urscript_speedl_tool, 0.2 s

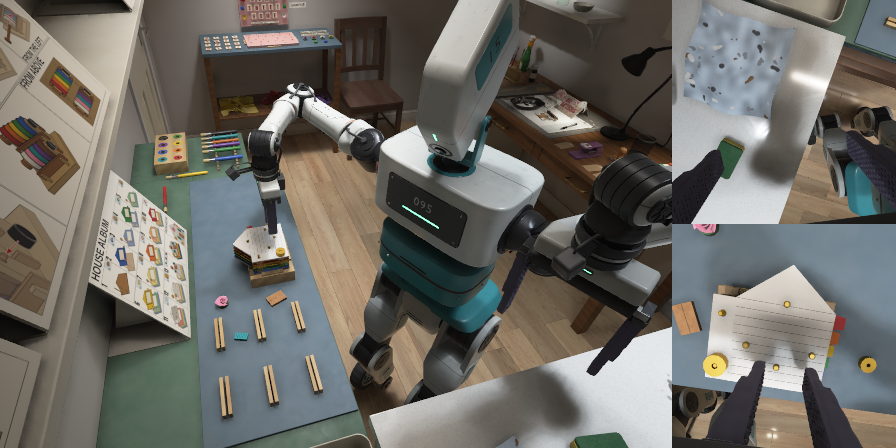R -161 767 880, 0 100 1, -29 0 96, 40. L 325 509 355, 0 100 0, -68 0 73, 128. Base. Camera 912, 2 65 76, 100 -3 0

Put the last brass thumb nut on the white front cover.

speedl(in_tool([0.006, 0.061, 0.005, 0.00, 0.00, -0.75]), a=5) # right
rq_move(176) # right
speedl(in_tool([0.000, 0.000, 0.000, 0.00, 0.00, 0.00]), a=5) # left
rq_move(0) # left
set_base([0.000, 0.000, 0.00])
